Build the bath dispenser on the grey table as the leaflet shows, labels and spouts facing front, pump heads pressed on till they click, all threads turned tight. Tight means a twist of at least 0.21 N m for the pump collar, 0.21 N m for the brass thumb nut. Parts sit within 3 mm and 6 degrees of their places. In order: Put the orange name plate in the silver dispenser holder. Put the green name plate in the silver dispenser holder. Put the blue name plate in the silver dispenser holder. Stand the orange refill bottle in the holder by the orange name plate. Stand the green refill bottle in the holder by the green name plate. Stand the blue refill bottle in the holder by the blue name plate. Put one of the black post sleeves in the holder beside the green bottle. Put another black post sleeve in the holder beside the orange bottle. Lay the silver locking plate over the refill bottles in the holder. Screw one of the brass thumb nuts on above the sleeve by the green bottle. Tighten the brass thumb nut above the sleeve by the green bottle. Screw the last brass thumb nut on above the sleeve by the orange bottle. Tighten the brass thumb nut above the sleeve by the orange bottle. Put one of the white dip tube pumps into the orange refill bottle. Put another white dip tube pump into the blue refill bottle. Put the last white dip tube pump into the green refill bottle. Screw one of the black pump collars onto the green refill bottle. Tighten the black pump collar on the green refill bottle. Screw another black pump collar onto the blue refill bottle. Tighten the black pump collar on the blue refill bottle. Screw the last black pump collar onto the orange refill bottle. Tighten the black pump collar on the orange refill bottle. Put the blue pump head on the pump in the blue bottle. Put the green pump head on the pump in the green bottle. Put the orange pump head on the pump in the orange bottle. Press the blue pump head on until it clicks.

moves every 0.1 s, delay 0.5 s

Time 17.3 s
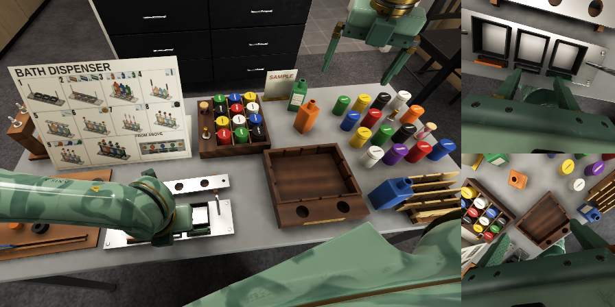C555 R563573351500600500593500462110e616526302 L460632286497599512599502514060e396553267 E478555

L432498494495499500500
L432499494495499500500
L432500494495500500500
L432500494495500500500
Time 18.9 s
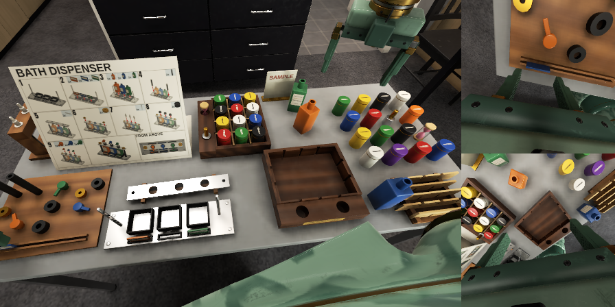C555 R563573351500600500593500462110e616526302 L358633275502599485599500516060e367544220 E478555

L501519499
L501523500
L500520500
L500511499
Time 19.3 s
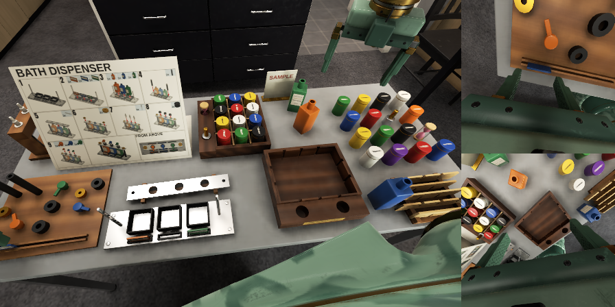C555 R563573351500600500593500462110e616526302 L358633275501599485599501516060e367544220 E478555

hold
L501500500
hold
hold
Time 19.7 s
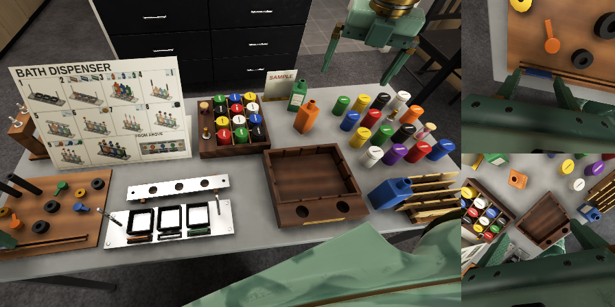C555 R563573351500600500593500462110e616526302 L358640275501599485599501516060e367547222 E478555

hold
L500499499500500500478
hold
hold
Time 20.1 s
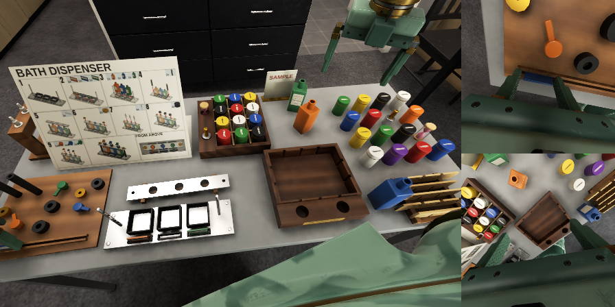C555 R563573351500600500593500462110e616526302 L358643275501599485599501516060e368549223 E478555

hold
L502492500
L505480501
L519472502
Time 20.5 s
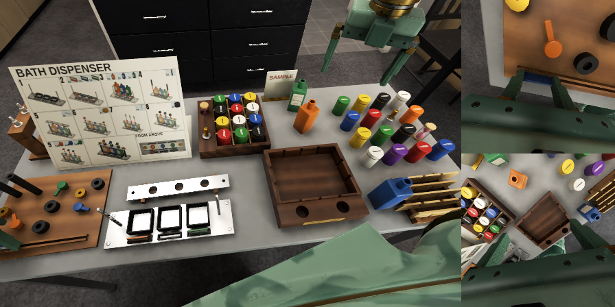C555 R563573351500600500593500462110e616526302 L358643275501599485599501516049e368549223 E478555

L540471503
L556476504e499486502
L563482504e501489510
L565487504e503493517
L566490504e505496523
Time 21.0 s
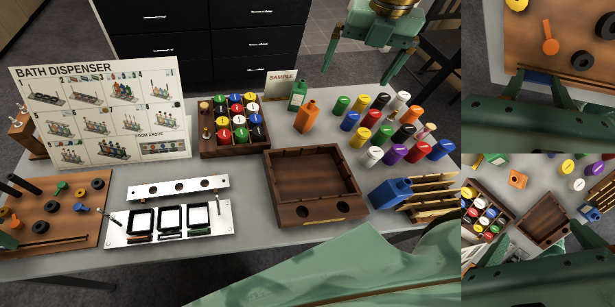C555 R563573351500600500593500462110e616526302 L359639275501599486599501516049e367547222 E478555

L567492504500501499500e508497530
L568494504e512497537
L567497504
L567499504
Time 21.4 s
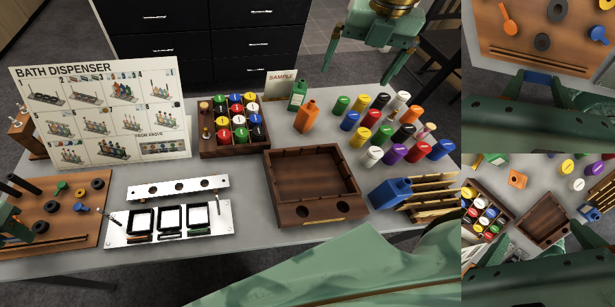C555 R563573351500600500593500462110e616526302 L379629277500599486599502516049e367542222 E478555

L567501504
L567503504
L566508504500501499500
L564513504
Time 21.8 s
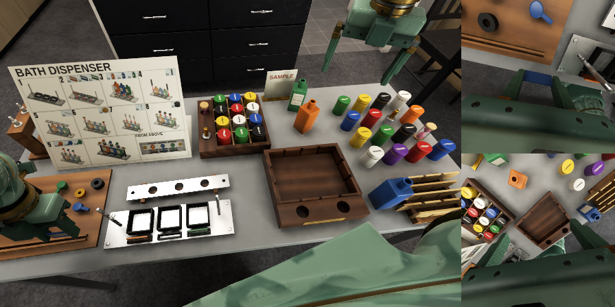C555 R563573351500600500593500462110e616526302 L407625280500599486599502515049e370540234 E478555

L553518504
L536522502
L520519501
L508510500
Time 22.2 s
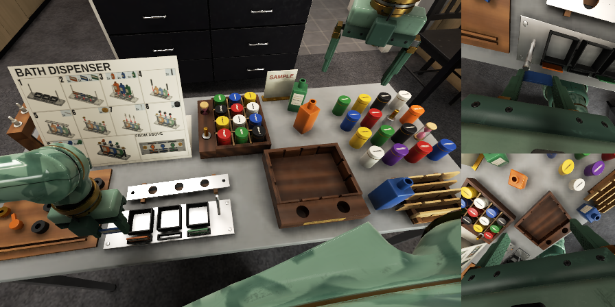C555 R563572351500600500593500462110e616526302 L434625282500599486599502515049e380541253 E478555

L501503500500500500500
hold
hold
L500505499502500501500
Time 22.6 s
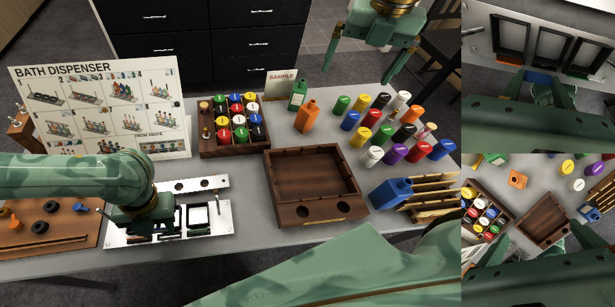C555 R563573351500600500593500462110e616526302 L456633284500599486599502514049e395547268 E478555

L500511499504500501500
L500512499
L500509500
L500508500
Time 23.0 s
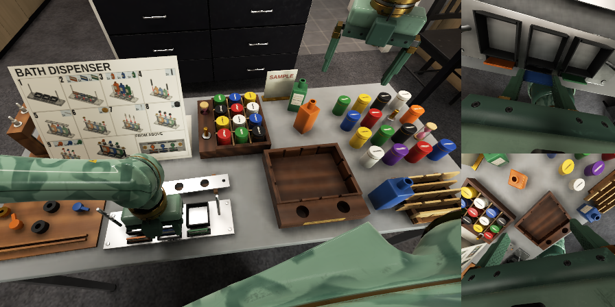C555 R563573351500600500593500462110e616526302 L458635284500599486599502514049e397550269 E478555

L500507500
L500505500
hold
hold
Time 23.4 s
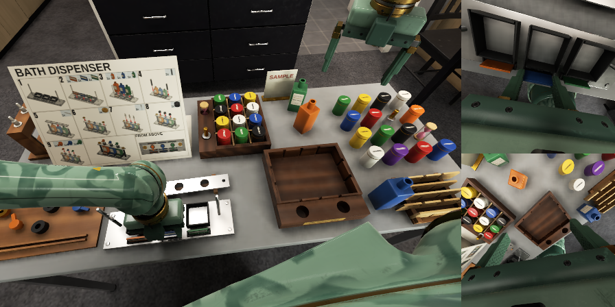C555 R563573351500600500593500462110e616526302 L458639284499599489599503514049e398552269 E478555

L500500500
hold
hold
hold
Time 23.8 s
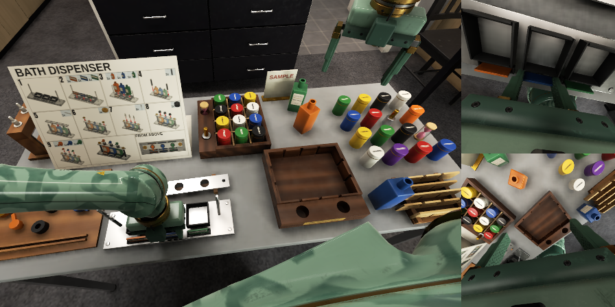C555 R563573351500600500593500462110e616526302 L458642284499599489599502514049e398554269 E478555

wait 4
R500500500500500500460 L500500500500500500511
R500500500500500500460
R500499499500500500460
R500499499500500500488 L500499499
hold
hold
R500499501500503500500 L500497500
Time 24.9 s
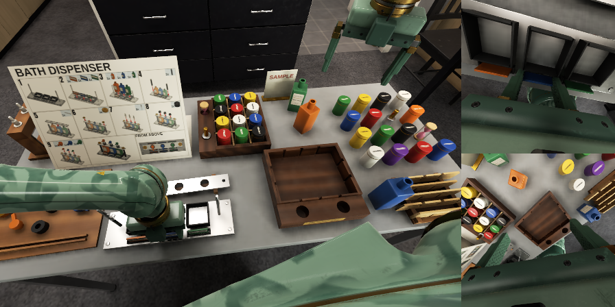C555 R563573351500600500593500462102e616526302 L458642284499599490599502514060e398554269 E478555

R500498505500512500500 L500486500
R499498510500524500500 L497473500
R499503516500537500500 L488459498501502500500
R498510521500547500500 L477451497501504500500
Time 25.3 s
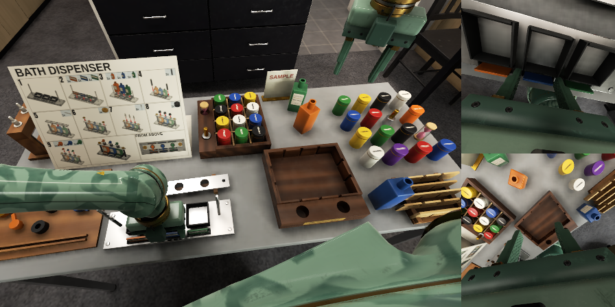C555 R563572351500600500593500462060e616526302 L458642284499599489599502514060e398554269 E478555

R498515522501551500500 L467451495501506501500
R498518523501552500500 L459454494500506501500
R499521523501552500500 L455457493500507500500
R499524523501553500500 L452460493501508500500
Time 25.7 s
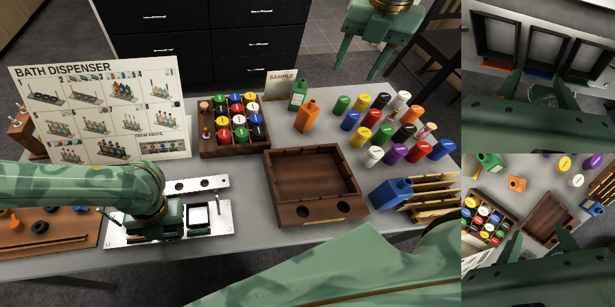C555 R563572353500600500585500447060e615525303 L457636284499599490599502514060e397550269 E478555

R499527522501553500500e487507514 L450463493501509500500
R499531522501553499500 L448464493501509501500
R498538523501551499500 L448465494501509501500
R499544521501547500500 L447466493501509500500
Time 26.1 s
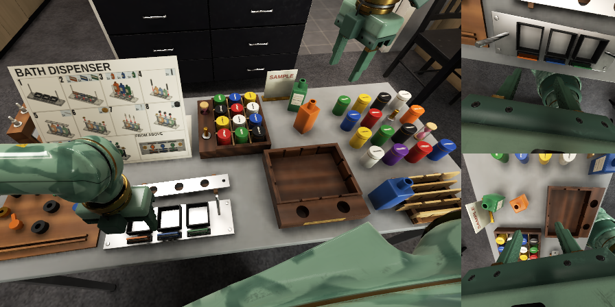C555 R562578363500600499529500404060e610526309 L445616283498600492600502507060e385534260 E478555

R499543515502534500500 L446468493501509500500
R500534507502519500500 L445469492501509501500
R500519502 L444470492501509501500
R501506501501502500500 L444471492500509500500
